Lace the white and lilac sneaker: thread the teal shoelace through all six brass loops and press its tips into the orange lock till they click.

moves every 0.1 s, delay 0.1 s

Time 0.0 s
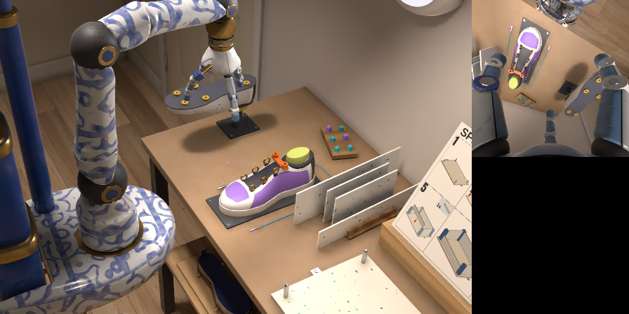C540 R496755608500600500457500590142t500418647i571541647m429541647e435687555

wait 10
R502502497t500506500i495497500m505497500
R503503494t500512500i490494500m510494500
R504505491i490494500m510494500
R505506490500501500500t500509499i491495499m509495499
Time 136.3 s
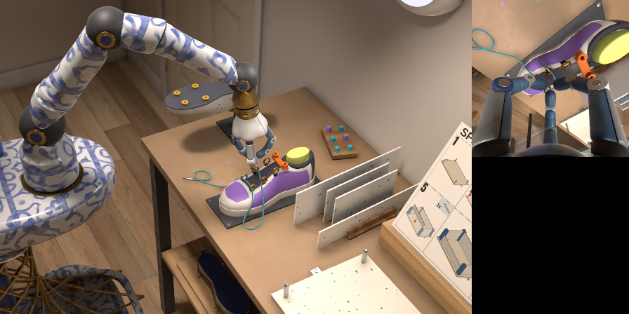C540 R518797600514599500580488442013t500486633i513507632m488507633e435701597

R500500501500501499500e500500523
R499501502498506495500e494497520
R498502504495512491500
R497504506493518486500
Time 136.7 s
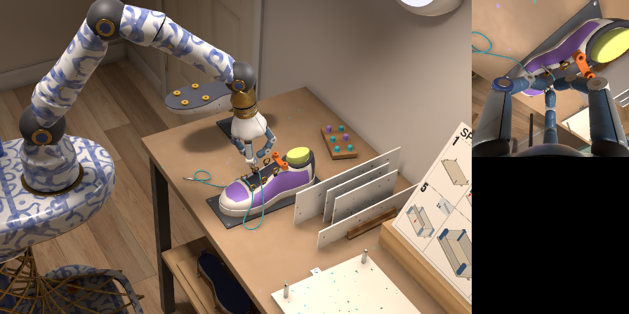C540 R518797600519598497576484437013t500486633i513507632m488507633e434701606

R497505507493522482500
R497506508494524478500
R496507508495524476500
R496508509497523475500
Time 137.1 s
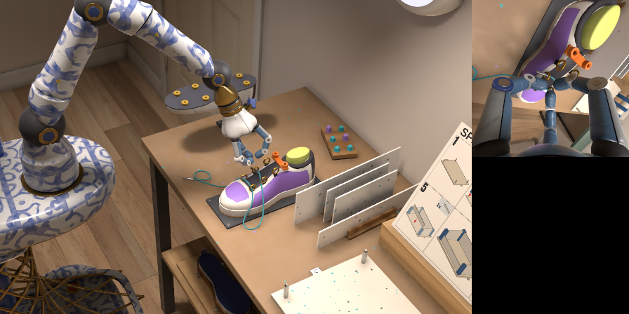C540 R517799602541589480546461420013t500486633i513507632m488507633e426697616

R497508509498521475500
R498509508499517477500
R499510506499513481500
R501513502499509487500
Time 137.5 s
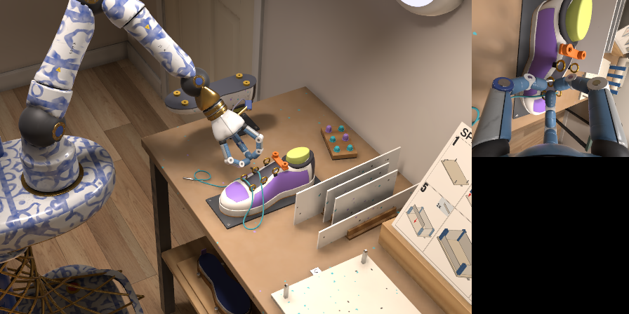C540 R517802605560572466508452413013t500486633i513507632m488507633e419704641

R502516500499505492500
R503516499
R503514499
R503510498
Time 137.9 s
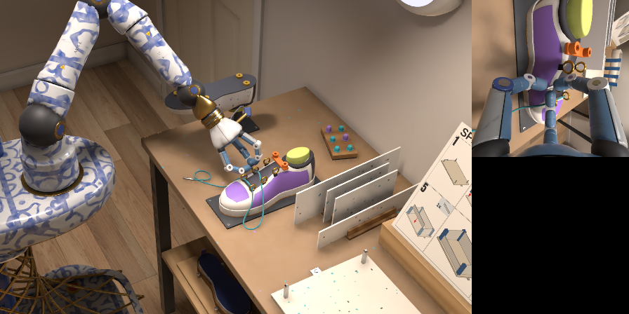C540 R518808605564566461497452413013t500486633i513507632m488507633e419715656

R502507498
R501503499500500500500
hold
hold
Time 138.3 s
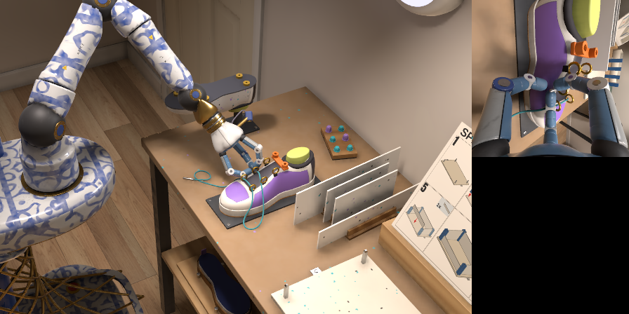C540 R518810604564566461497451413012t500486633i513507632m489507632e421718657

Rt500505500i496498501m503498501
hold
Rt500505500i496498500m503498501
Rt500505499i500500499
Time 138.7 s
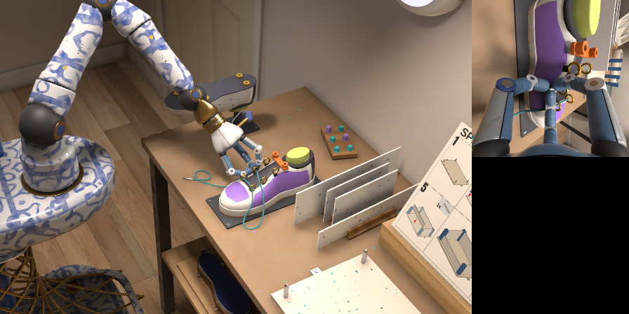C540 R518811604564566461497451413006t500490633i510505634m491505632e421718657

Rt500501499i497499498m501499499
Rt500503497i494497496m505497497
Rt500504496i490495494m508496494
Rt500505496i490495494m508495494
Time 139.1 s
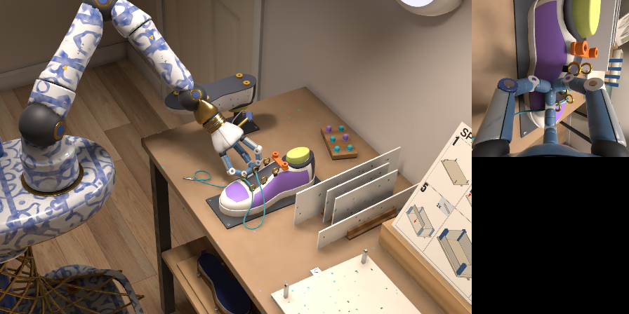C540 R518811604564566461497451413002t500492632i509504632m492504632e422718657

Ri491496494
hold
hold
hold
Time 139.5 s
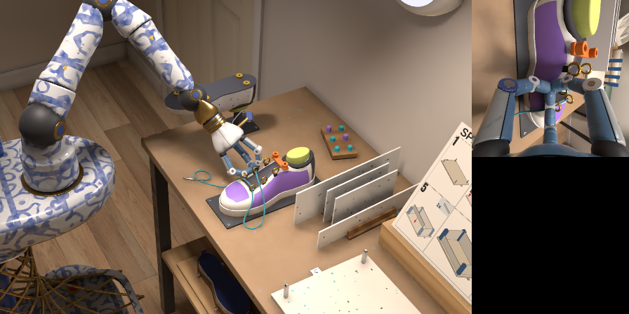C540 R518811604564566461497451413001t500492631i508503632m492504632e422718657

hold
hold
R500501500501500501500
R498500500506499504500
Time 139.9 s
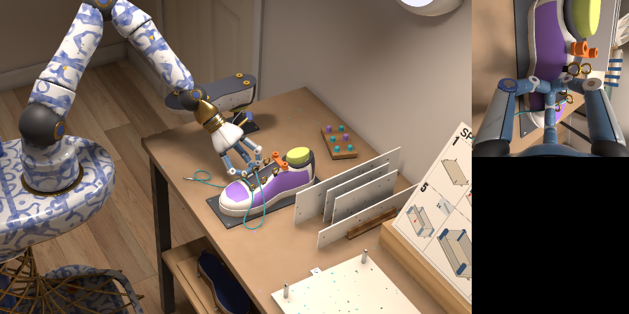C540 R518811604564566461497451413001t500492631i508503632m492504632e422718657

R497498501512498507500
R496496501517497510500
R496495502519496512500
R496490503519495514500
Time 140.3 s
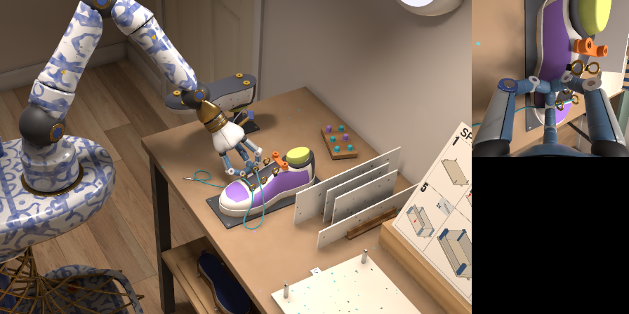C540 R517811605557579475505467406000t500493631i508503632m492504632e425706640

R495485503517493515500e500479419
R494481504516491517500e498489436
R492479507515488520500e502496453
R491476509514485522500i492498495m508496494
